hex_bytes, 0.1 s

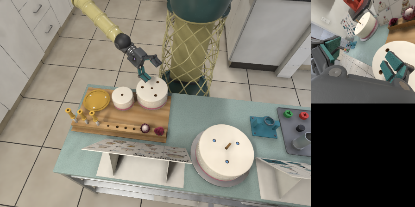R -13 773 676, 70 33 -63, -46 89 -4, 112. Camera 991, 0 84 54, 100 1 0

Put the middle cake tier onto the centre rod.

7F88037F381481B816000
